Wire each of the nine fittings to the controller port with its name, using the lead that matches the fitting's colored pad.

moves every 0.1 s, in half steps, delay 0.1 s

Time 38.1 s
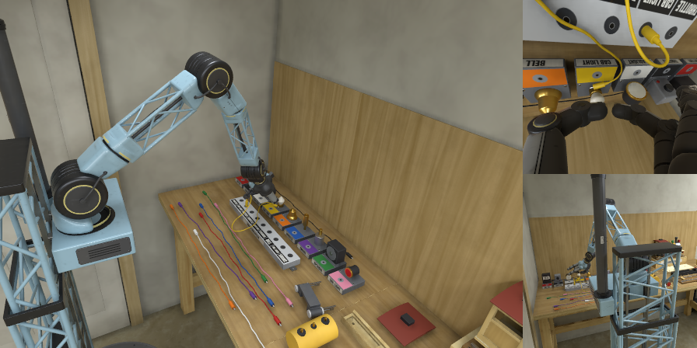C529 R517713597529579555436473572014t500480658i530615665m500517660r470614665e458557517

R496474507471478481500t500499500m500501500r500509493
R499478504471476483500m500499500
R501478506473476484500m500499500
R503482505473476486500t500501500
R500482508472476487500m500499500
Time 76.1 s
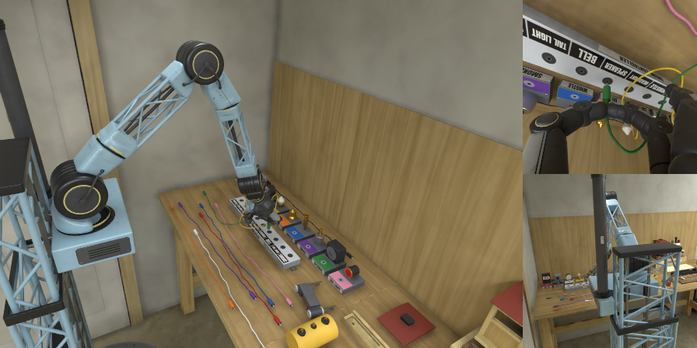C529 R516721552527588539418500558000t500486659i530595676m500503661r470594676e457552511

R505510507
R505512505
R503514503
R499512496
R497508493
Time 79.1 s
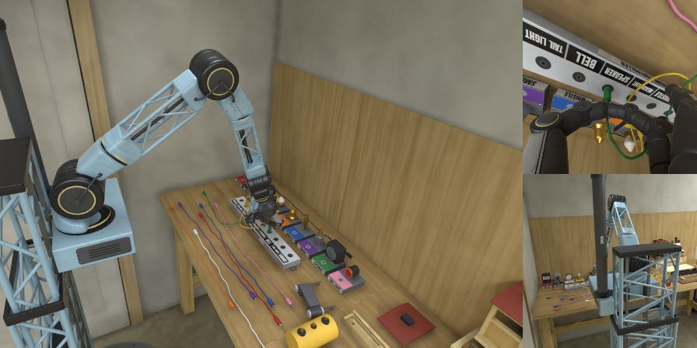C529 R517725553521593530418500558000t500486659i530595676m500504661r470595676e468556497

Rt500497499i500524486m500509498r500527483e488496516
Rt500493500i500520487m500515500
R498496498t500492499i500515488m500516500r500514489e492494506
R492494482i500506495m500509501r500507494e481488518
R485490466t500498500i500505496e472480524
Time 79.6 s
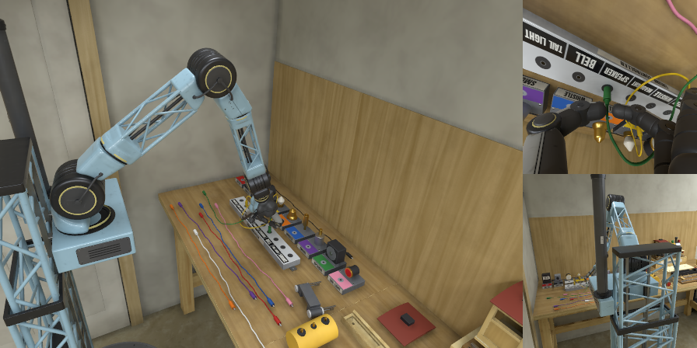C529 R517725552521593530418500558014t500480658i530618663m500518660r470622659e465554500

R488488446i500505496
R496490429i500504496
R509490414
R515486409i500503497
R510468412i500505496
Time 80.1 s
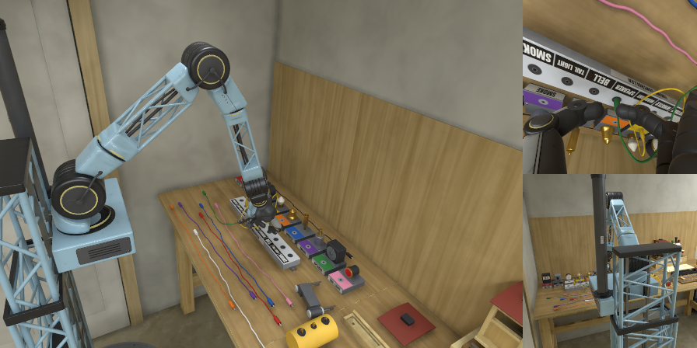C529 R516721536521593530418500558016t500479658i530621660m500519660r470624657e462549495

R503448425
R490428444i500503497
R481420465
R467430509500504502500
R454448549503508503500
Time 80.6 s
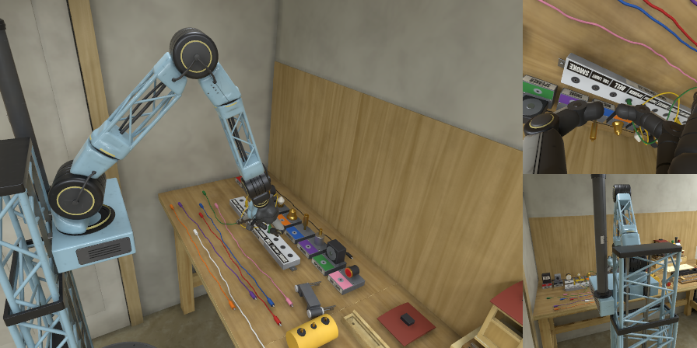C529 R515706521521593530418500558016t500479658i530625656m500519660r470624657e451536487

R441474579505514505500
R439494587507520506500
R440508583509524506500
R446510574507526506500
R449510570506528508500
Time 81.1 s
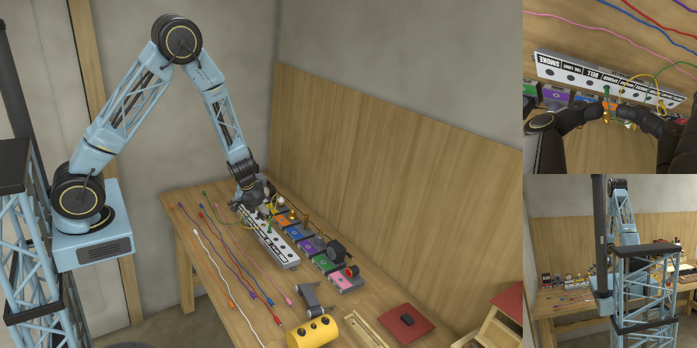C529 R501702540522592532429493570016t500479658i530625656m500519660r470624657e443533495

R446510574505530507500
R449512572504532509500
R446512574504534509500
R448512574504536511500
R449512570501538513500
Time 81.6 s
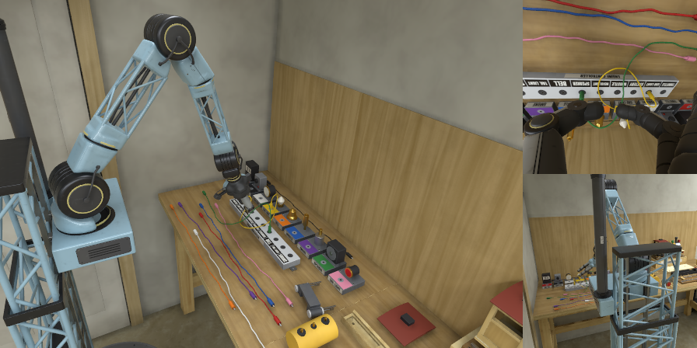C529 R487705558524593529452485587016t500479658i530625656m500519660r470624657e433534513

R452510567503538515500
R455508562505536515500
R458508560504536517500
R460510557504534519500
R463510555505534522500
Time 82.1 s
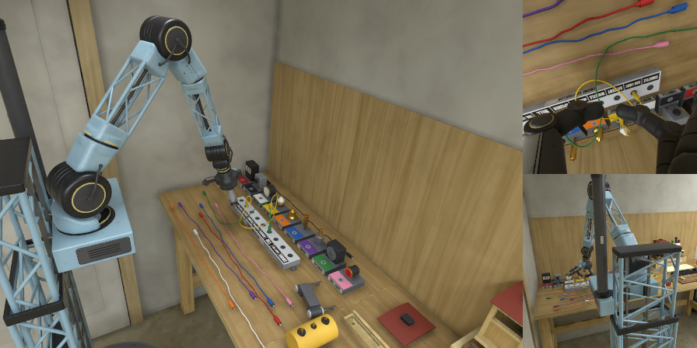C529 R476707575520595524486479597016t500479658i530625656m500519660r470624657e432537519

R464508551507532522500
R464506549509532525500
R467506546511530525500
R469508544510528527500
R469508544512526527500
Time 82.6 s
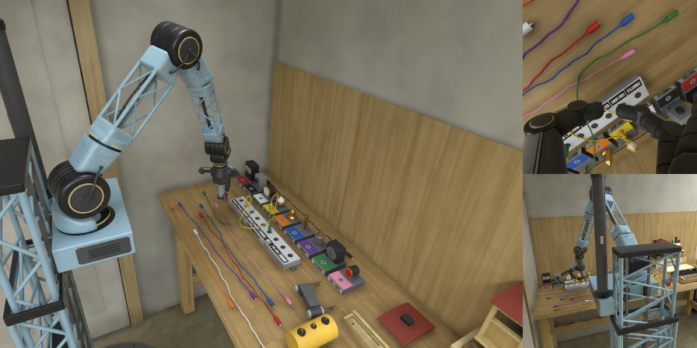C529 R466710587508596526518473595016t500479658i530625656m500519660r470624657e442542516

R469508544512526529500
R472506543514526530500
R470506540516526530500
R470508540516524530500
R470508542518522531500
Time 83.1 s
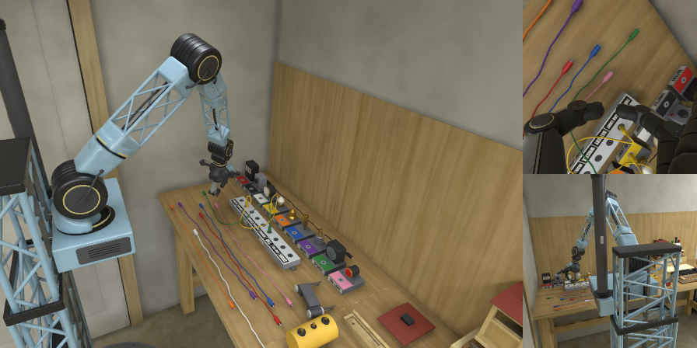C529 R458711599491593536546472584016t500479658i530625656m500519660r470624657e458552509

R472510543518522531500
R470510540520522531500
R468510542521520532500
R467512544522520532500
R467516546522518530500
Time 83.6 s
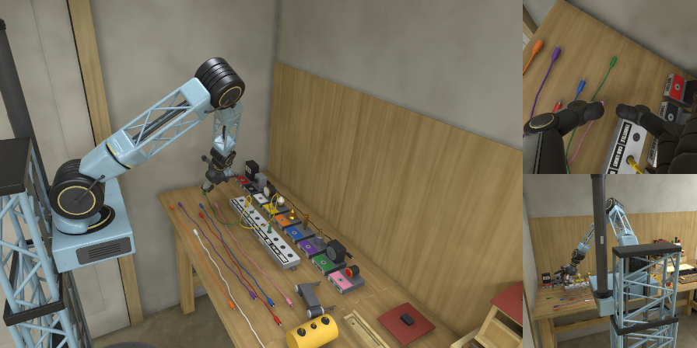C529 R449713610476582552568476569016t500479658i530625656m500519660r470624657e477571499

R467518548522518530500
R464524549522516528500
R464532549521512523500
R468542540517508516500
R480550526
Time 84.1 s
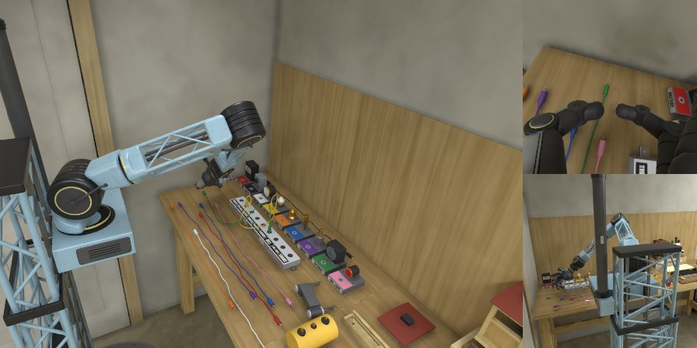C529 R441719623467566568581483556016t500479658i530625656m500519660r470624657e492600493

R490542510
R495522503
hold
hold
hold
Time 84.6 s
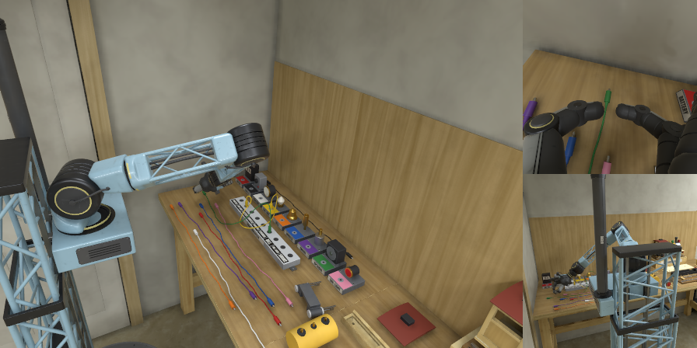C529 R439725626467563570582483554016t500479658i530625656m500519660r470624657e494608494

R497528512500510500500
R492554525500518500500
R490568526500520500500
R494562519500514500500
R496548507500508500500
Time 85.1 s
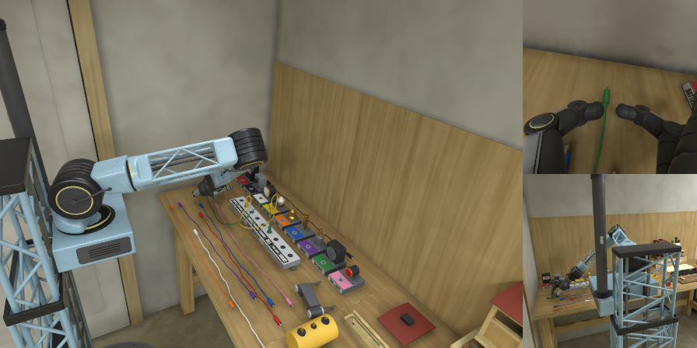C529 R437737630475563573588484545016t500479658i530625656m500519660r470624657e493617501

R499536504
R500522502
hold
hold
Rt500501500m500499500
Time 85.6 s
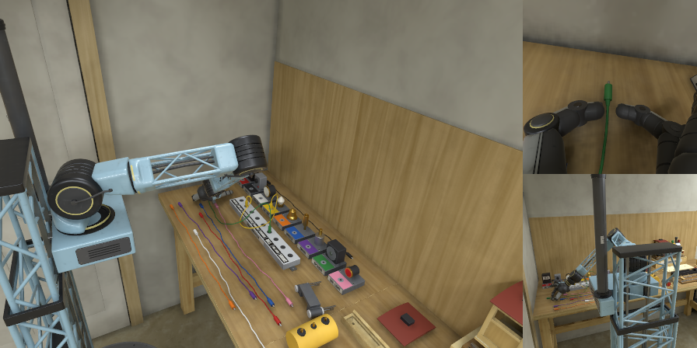C529 R437741631475564573589484543016t500480658i530625656m500519660r470624657e493621502

Rt500504500m500495500
hold
Rt500504500m500495500
Rt500504500m500495500
Rm500495500
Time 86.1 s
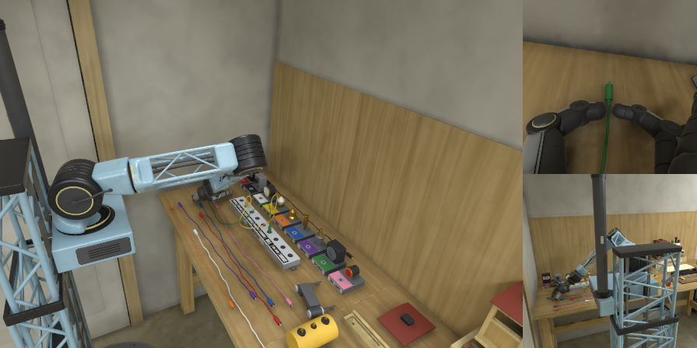C529 R437741631475564573589485544007t500483658i530625656m500513660r470624657e493620502

Rt500504500m500495500
Rt500504500m500495500
Rt500504500
Rt500504500
Rt500505500m500498500
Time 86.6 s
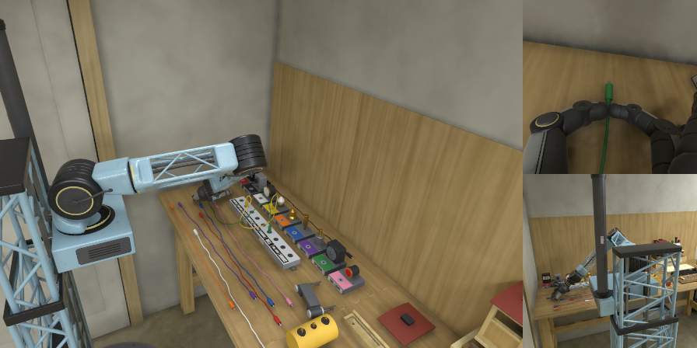C529 R437741631475564573589484544000t500487658i530625656m500507660r470624657e493620502

Rm500495500
Rt500500499m500498499
Rt500503497i500497503m500493496r500498502
Rt500504497i500495504r500496503
Ri500495504r500495504
